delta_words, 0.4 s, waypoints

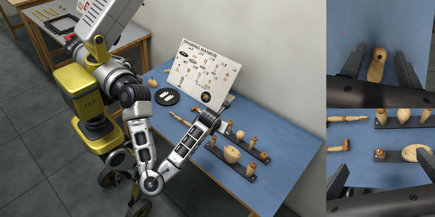R 216 756 615, 32 82 47, 83 0 -56, 110. L -186 962 1046, 12 97 -21, -87 0 -50, 48. Base. Camera 979, -1 72 70, 100 1 0

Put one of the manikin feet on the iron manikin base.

L right 1 away 1 tipaway 0 close 48 B500500500
